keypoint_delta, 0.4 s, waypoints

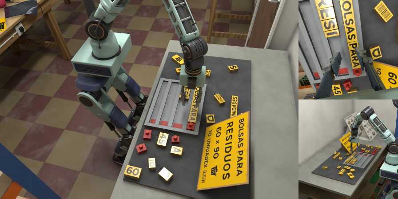R 117 778 658, 0 100 0, 98 0 -19, 45. Base. Camera 869, -6 75 66, 100 8 0

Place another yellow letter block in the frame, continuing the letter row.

R572504446500500493502500507 B500500500
